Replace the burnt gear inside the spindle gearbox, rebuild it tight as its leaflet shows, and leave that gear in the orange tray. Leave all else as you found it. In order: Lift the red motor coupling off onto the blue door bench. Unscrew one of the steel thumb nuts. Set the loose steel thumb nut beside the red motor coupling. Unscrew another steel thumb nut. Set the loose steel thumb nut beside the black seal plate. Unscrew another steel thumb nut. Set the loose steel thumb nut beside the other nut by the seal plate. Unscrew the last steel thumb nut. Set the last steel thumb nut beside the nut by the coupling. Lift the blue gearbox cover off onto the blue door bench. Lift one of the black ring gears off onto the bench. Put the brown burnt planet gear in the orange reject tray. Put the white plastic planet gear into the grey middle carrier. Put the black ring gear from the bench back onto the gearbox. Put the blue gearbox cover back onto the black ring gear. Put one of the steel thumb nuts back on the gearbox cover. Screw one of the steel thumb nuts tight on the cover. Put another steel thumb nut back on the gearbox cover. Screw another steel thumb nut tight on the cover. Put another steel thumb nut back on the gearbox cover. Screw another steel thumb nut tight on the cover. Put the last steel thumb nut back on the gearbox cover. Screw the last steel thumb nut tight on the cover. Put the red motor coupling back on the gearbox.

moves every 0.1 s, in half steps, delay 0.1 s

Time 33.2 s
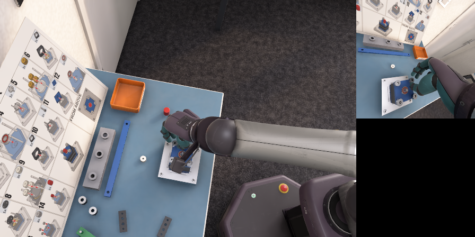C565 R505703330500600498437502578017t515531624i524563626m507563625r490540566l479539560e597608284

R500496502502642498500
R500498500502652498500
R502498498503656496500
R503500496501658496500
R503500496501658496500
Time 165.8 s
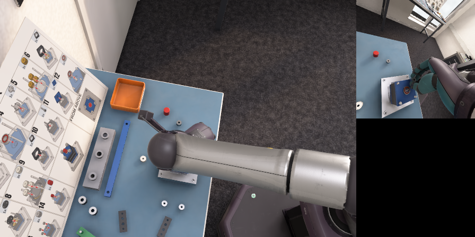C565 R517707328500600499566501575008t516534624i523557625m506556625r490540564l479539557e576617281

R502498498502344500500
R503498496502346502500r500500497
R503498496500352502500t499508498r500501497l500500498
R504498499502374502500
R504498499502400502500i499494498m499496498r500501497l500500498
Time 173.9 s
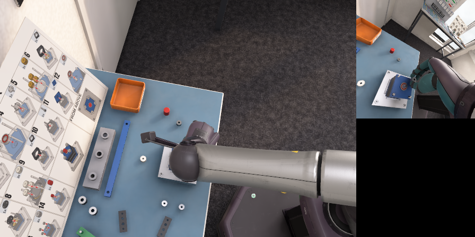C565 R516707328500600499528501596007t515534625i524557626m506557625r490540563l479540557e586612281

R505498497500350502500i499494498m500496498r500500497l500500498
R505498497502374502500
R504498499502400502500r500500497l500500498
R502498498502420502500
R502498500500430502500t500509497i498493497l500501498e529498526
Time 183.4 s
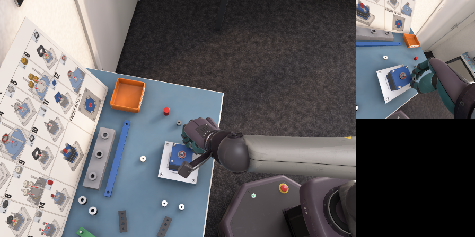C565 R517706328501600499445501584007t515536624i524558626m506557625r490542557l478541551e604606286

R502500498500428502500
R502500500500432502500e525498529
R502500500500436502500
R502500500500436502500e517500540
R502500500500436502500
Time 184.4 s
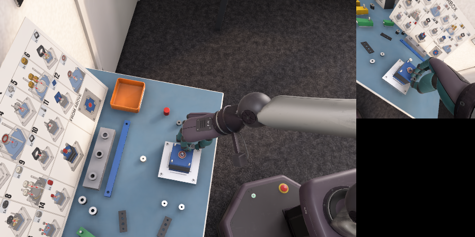C565 R517706328501600500400501500007t514536624i524558626m506558625r490543556l478542551e612606299

R500498500498378502500i499495498m500496499
R500498500498362502500
R500498500498352502500
R500500500498346500500
R502500500498346500500
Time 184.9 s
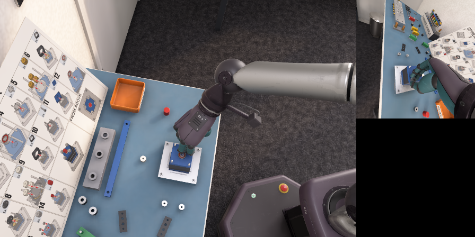C565 R517706328499600500438500421007t514534625i524557625m506556625r490543556l478542551e605613320

R502500502498344500500
R502500502500344500500
R500500500500344498500
R500500500502346498500
R500500500503354496500
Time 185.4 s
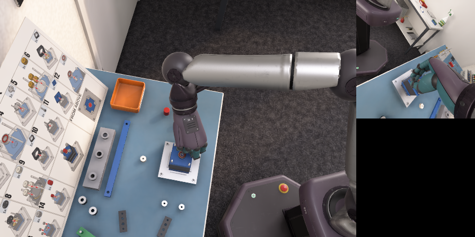C565 R516706328498600499542500409007t515535625i524557625m506556625r490543556l478542551e587628336

R500500500503392496500
R502500500503436496500t500507498i499497499m500498499
R502498500502472498500t500502500i500499500m500499500
R502496500502492498500t500499500i500501500m500501500
R502484500500518500500t500496500i500503500m500503500
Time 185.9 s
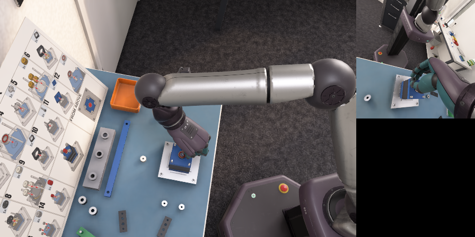C565 R516706328500600499586500449008t515535625i524558626m506557626r490543556l478542551e576634334

R502474500500548500500t500495500i500504500m500504500
R504474501500588500500
R504484499500622500500t500498500m500503500r500499501l500499501
R502492498500644498500r500499504
R502496500500654500500t500501500l501498505
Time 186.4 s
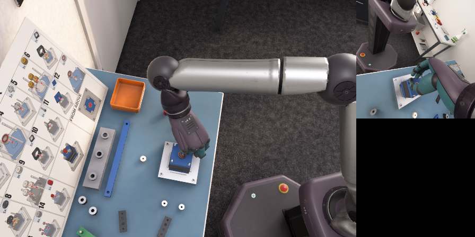C565 R516703328500600500551500414017t515530625i524562626m506562626r490542557l478541551e581631335

R502498500498656500500r500499507l501499504
R502498500498658502500l501498504
R502498500498658502500r500499505l500499505
R502498500500658500500r500500502
R504498501500658500500r500500502
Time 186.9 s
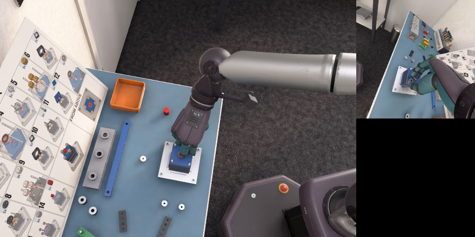C565 R516702328500600500446500416017t515531625i524563626m506563626r490540565l479539558e600616326

R504500501500656500500
R504500501502634502500
R504498501502610502500
R504498503502590502500
R502498500502582502500
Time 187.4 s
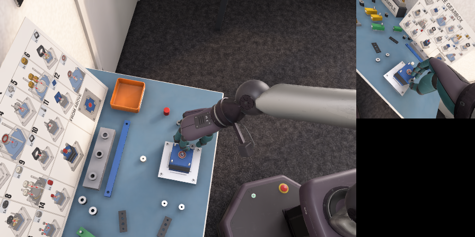C565 R516703328501600499400501496017t515531625i524563626m506563626r490540566l478539560e612607302

R500498500502574500500
R498496498502570500500
R498496498502566500500e497498465
R500498500502566502500
R500498500502570502500e483500470
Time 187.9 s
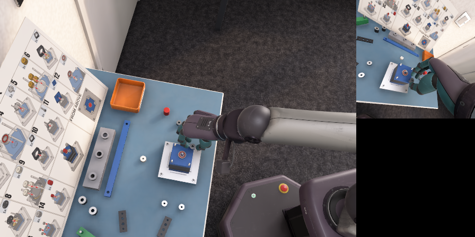C565 R517703328501600499411501545017t515531625i524563626m506563626r490540566l478539560e613605293

R500498502500580500500
R500496502502588500500
R499498504502598500500
R499498504502616500500e425514475
R500498502502636500500
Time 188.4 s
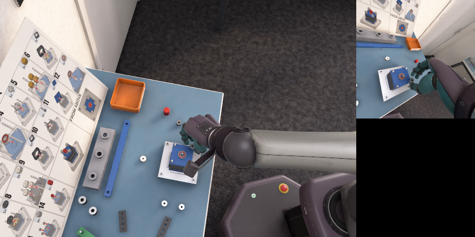C565 R516703328500600499451501587017t515531625i524563626m506563626r490540566l478539560e608606288

R500498500502650498500
R502498498500656498500
R502500498500658498500
R503502496498658498500
R503502496498658498500
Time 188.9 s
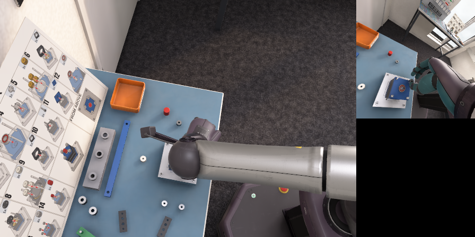C565 R516702328498600500552501585017t515531625i524563626m506563626r490540566l478539560e585612282

R503504496496652497500
R500516498496630497500e415560536
R500526498496602497500
R500524500496564499500
hold
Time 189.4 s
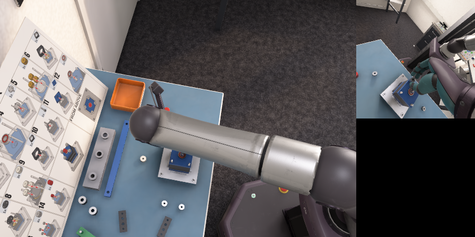C565 R516705328500600501600500509017t515531625i524563626m506563626r490540566l478539560e565625286

hold
hold
hold
Rt500507500i499494500m500494500
R502500498498492500500
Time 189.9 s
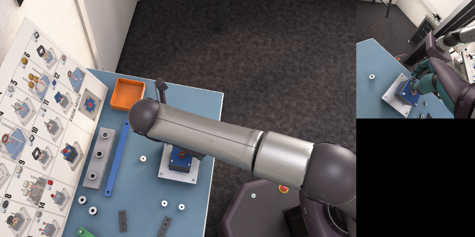C565 R516706328500600500600500500017t515531625i524562626m506563626r490540566l478539560e563627288

R504500499500452500500i500493500m500494500
R502502498500404502500t500503499i500497499m500498499
R502500498500366502500t501508497i499496498m500497498r500500499l501501499
R502500498500350500500t501511496i499496498m500497498r500500497l501501497
R502498500502344500500
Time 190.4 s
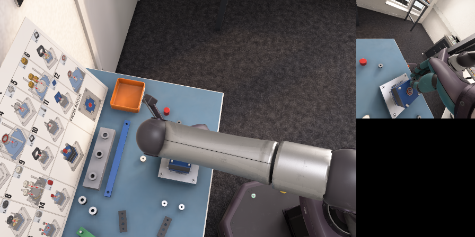C565 R516706328499600499587501550008t516535625i524558626m506558625r490541566l479539559e569622284

R502498500502344500500t500510497r500500497e622436502
R504498501502344500500r500500497l500500498
R502498498502344500500l500500498
R502498498502348502500
R502498498500354502500r500500497l501501498
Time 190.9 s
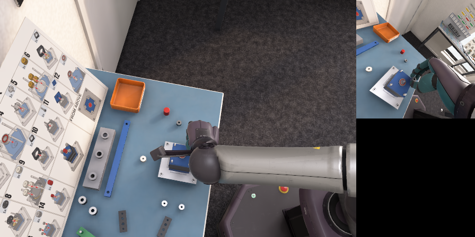C565 R517706328501600499494501600007t516535625i524557626m506558625r490540561l479540555e592610284

R504498499502376502500
R502498498502400502500t499509497l500501498
R502500500502420502500r500501497l500500498
R502500500500430502500e528496524
R502500502500434502500m500496498l500501498
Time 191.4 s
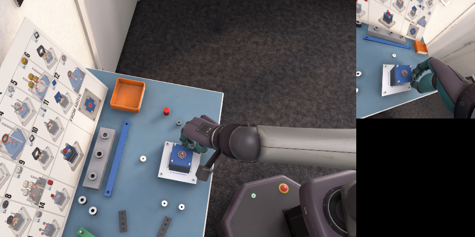C565 R517706327501600499425501566007t515536624i524558626m507559625r490541558l479541552e609606288

R502498502500436502500
R502498502500438502500r499501499e511500537
R502498502500438502500
R500498502500438502500
R500498500500434502500
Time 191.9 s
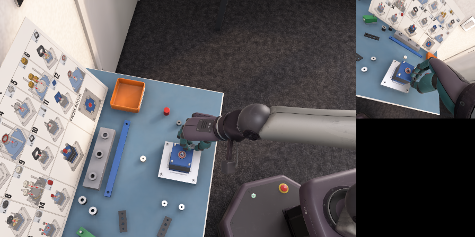C565 R517706328501600499404501528007t515537624i524558626m507559625r490542556l478542551e612605294

R500498500500420502500
R500498500500406502500
R500498500500390502500
R500498500499372504500
R500498500497358504500
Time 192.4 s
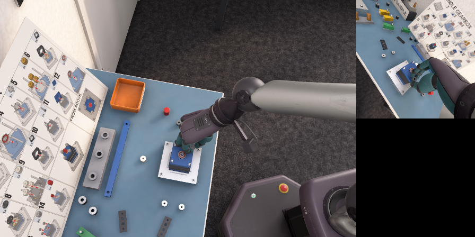C565 R517706328501600500406501466007t515536624i524557626m507559625r490542556l478542551e610608307

R500498502498348502500t502509498r500501500e437566630
R500500502498346502500
R500500502500344502500
R500500500500344500500
R500502500502344500500
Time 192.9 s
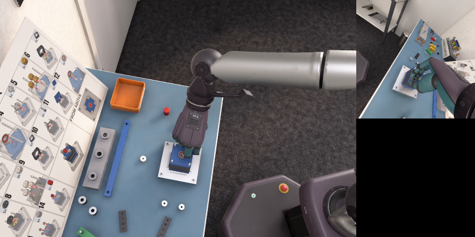C565 R517706328499600499485499401007t515535625i524557625m507558625r490543556l478542551e597620331

R500502500502344498500
R500502500502344498500
R500498498502358498500
R500494498502404498500
R500492498502450498500
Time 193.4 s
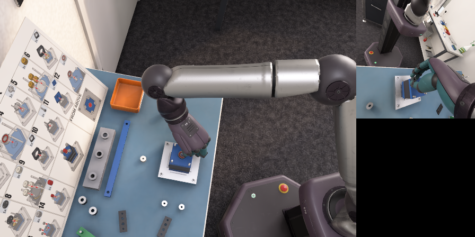C565 R516706328499600498579500439007t515536625i524557626m507558625r490543556l478542551e579633336

hold
R502496498502494498500
hold
hold
R502492498
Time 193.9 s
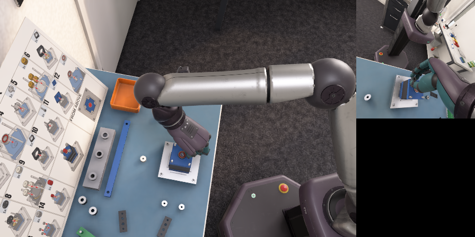C565 R516705328500600499587499450007t515536625i524557626m507558625r490543556l478542551e576634334

R502484500500506500500
R504478511500534500500
R507476524500566500500
R509482536500598500500
R510488543500616500500
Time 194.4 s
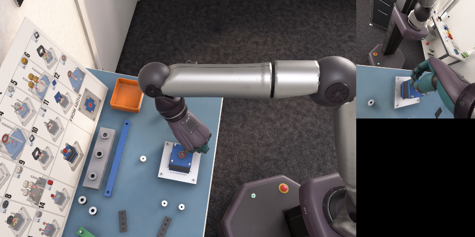C565 R517702330500600499574500433007t515536625i524557626m507558625r490543556l478542551e578633335

R509494545500624500500
R511498545500628500500
R511498545500630500500
R511498547500630500500
R511498547500630500500
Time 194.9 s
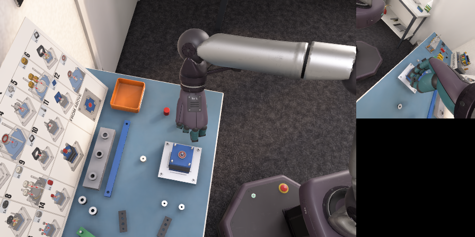C565 R518701339500600500495500400007t515536625i524557626m507558625r490543556l478542551e592626336

R511500547500630502500
R511504545500630502500
R511514545500626502500
R511544539500610500500i498495498m499497499
R510576533502588500500
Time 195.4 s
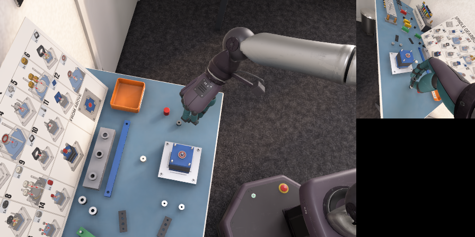C565 R520703349500600499418499443007t515536625i524557626m507558625r490543556l478542551e606615326

R508604520502556500500
R504614509
R504606501
R502588498
R503560496
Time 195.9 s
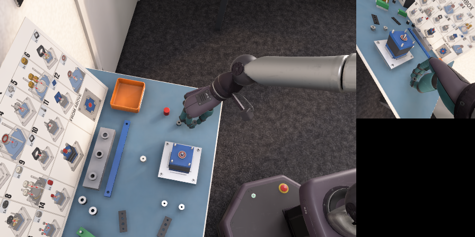C565 R521723352500600499404500472007t515536625i523558625m506559625r490543556l478542551e606616327

R503536496t500508497i499496498
R502516498t500506498i500496499m501498500r500500501l500500501
R500506498t500505498i500497499
Rt500502500i500499500m500499500r500500501
R500502498t500499500i499501500m499501499r500500499l500500499
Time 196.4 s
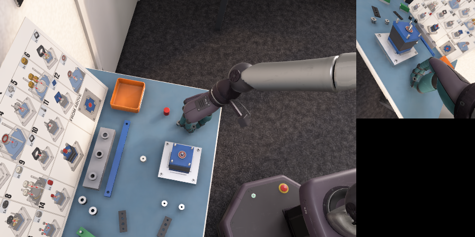C565 R521729352500600500404500471007t515536624i524558625m507559626r490543557l478542552e604619332

Rt500497500i499503500m499503499
Rt501496500i499505500m500505500
Ri500504500
Rt500497500m500501500r500500502l501500501
Rr500497503l501498503
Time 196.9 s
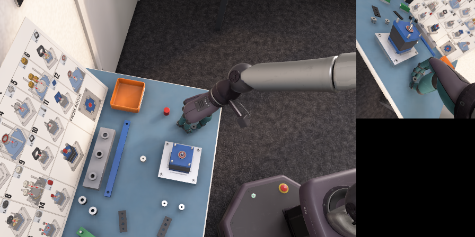C565 R521729352500600499404500471017t515532625i523563626m506564625r490542556l478542551e604619332

Rm500499500r500498506l501498505
Rr500499504l500499503
Rr500500503l501499505
Rr500500502
Rr500500502l501499504
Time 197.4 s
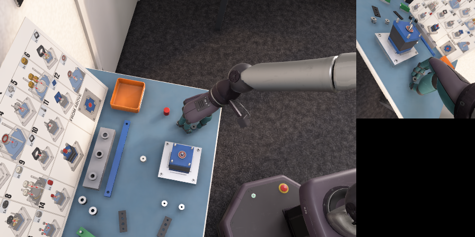C565 R521729352500600499404500471018t515530625i523563626m506563625r490540562l479539556e604619332

Rr500500502l500500502
Rr500500502
R502488500r500500502
R502472500r500500502
R502444500t500489500i500511500m500512500
R502418500t500477500i500523500m500524500
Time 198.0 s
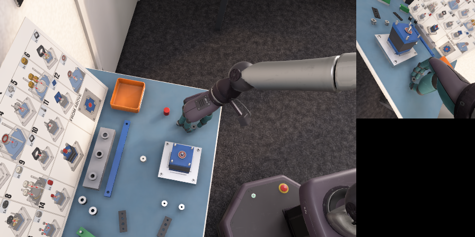C565 R521727352500600499404500471018t515530625i523563626m506563625r490540566l479539559e604618331

R501392496500502500500t500477500i500523500m500524500
R498374489500506500500
R489386465500516500500
R474418427500534500500
R460456392498548500500
